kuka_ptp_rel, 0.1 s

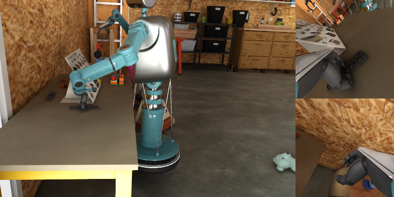R joints 62 54 -19 121 56 -108 40, 500 -329 1036, 0 0 -100, 100 -9 0, 40, tips 15 19 124, 21 74 125, 4 74 125. L joints -12 70 3 72 117 -73 -109, 315 532 715, 0 0 -100, -27 96 0, 16, tips 17 -25 106, 18 -67 107, 6 -44 71. Torso joints 239. Base. Camera -236 1783 1223, 15 -94 -31, -98 -17 5

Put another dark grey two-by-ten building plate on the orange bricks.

R: PTP_REL {A1 -0.05, A2 0.04, A3 0.04, A4 0.00, A5 0.02, A6 0.04, A7 -0.02}
R: GRIP(40.3)
L: PTP_REL {A1 -1.26, A2 0.49, A3 1.13, A4 0.74, A5 0.39, A6 0.09, A7 0.39}
L: GRIP(1.1)
